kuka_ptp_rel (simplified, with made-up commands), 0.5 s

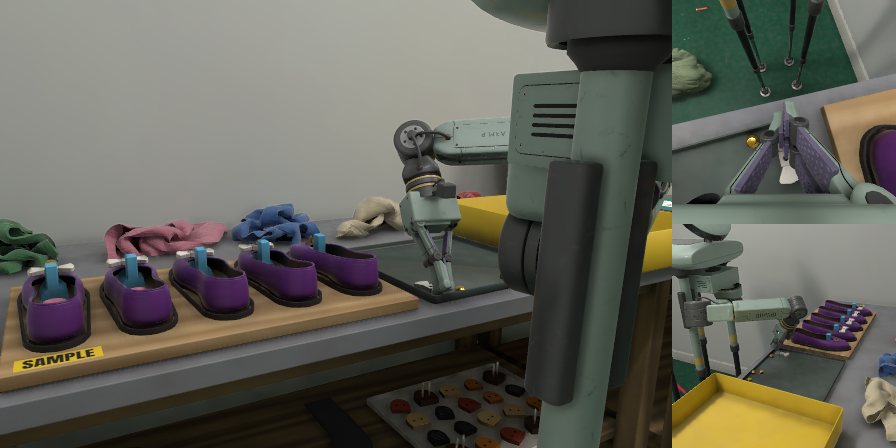R joints 75 106 -86 120 -46 103 -120, 498 -65 868, -54 13 -84, 23 97 0, 0. Torso joints 571. Base. Camera -140 474 1131, 86 -46 -21, -47 -88 1

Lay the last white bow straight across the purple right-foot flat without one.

PTP_REL {A1 -0.86, A2 -0.28, A3 -0.28, A4 -1.67, A5 -0.46, A6 0.68, A7 -0.56}
GRIP(0.8)
